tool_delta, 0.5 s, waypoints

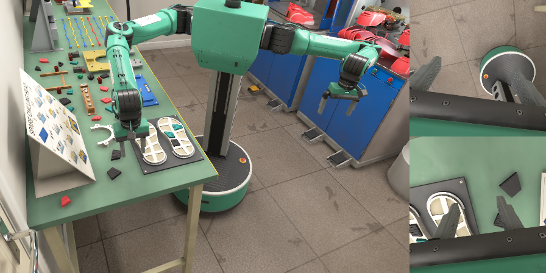R -184 732 782, 1 100 0, -92 1 -40, 58. L 593 647 1008, 0 100 0, -100 0 -3, 110. Base. Camera 1700, 6 63 77, 100 -9 0

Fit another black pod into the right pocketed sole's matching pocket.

R489570563499500467500 L500500500 B500500500
